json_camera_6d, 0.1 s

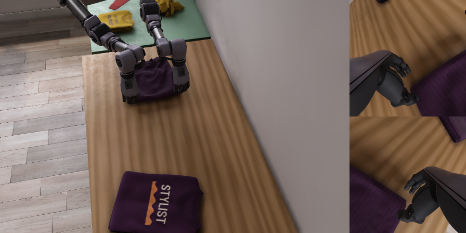R -203 -115 1808, -11 19 97, 22 96 -17, 50, tips 15 14 124, 23 79 126, 5 79 126, -14 80 122, -35 80 109. L 3 -159 1842, -12 29 95, -24 -94 26, 49, tips 15 -15 124, 23 -79 125, 5 -79 125, -14 -79 121, -35 -80 110. Base. Camera 1370, 0 -66 -75
{"right": {"position": [-0.203, -0.115, 1.808], "rotation": [0.969, -0.198, 0.149, 0.222, 0.961, -0.165], "gripper": 0.050, "thumb": [0.015, 0.014, 0.124], "index": [0.023, 0.079, 0.126], "middle": [0.005, 0.079, 0.126], "ring": [-0.014, 0.080, 0.122], "little": [-0.035, 0.080, 0.109]}, "left": {"position": [0.003, -0.159, 1.842], "rotation": [-0.964, 0.193, -0.181, -0.236, -0.937, 0.259], "gripper": 0.049, "thumb": [0.015, -0.015, 0.124], "index": [0.023, -0.079, 0.125], "middle": [0.005, -0.079, 0.125], "ring": [-0.014, -0.079, 0.121], "little": [-0.035, -0.080, 0.110]}, "base": [0.000, 0.000, 0.000]}

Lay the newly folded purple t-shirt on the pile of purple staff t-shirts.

{"right": {"position": [-0.204, -0.113, 1.812], "rotation": [0.966, -0.212, 0.147, 0.237, 0.954, -0.185], "gripper": 0.050, "thumb": [0.015, 0.014, 0.124], "index": [0.023, 0.080, 0.126], "middle": [0.005, 0.079, 0.126], "ring": [-0.013, 0.079, 0.122], "little": [-0.035, 0.080, 0.109]}, "left": {"position": [0.002, -0.156, 1.847], "rotation": [-0.964, 0.194, -0.180, -0.239, -0.931, 0.277], "gripper": 0.049, "thumb": [0.015, -0.014, 0.124], "index": [0.023, -0.079, 0.125], "middle": [0.005, -0.079, 0.125], "ring": [-0.013, -0.080, 0.121], "little": [-0.035, -0.080, 0.110]}, "base": [0.000, 0.000, 0.000]}
